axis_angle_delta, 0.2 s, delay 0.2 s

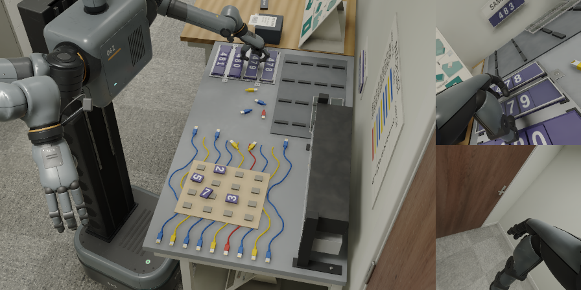R 359 -518 482, 0 0 -100, 71 -71 0, 96, tips 17 -13 122, 29 106 123, 6 107 125, -18 107 121. L 272 620 20, 0 -3 -100, -90 -43 1, 26, tips 16 -18 108, 27 -75 109, 6 -45 63, -14 -43 57. Base. Camera 902 -932 1296, -31 61 -73, 89 45 -1

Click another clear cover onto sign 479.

right position: 0.0 0.0 0.0
left position: 0.1 -0.1 0.1; rotation: 0.12 -0.91 -0.39 1.0; gripper: 1.0; thumb: 0.1 -0.6 -0.1; index: -0.1 0.7 -0.2; middle: 0.0 0.0 0.0; ring: 0.0 0.1 0.1
base: 0.0 0.0 0.0
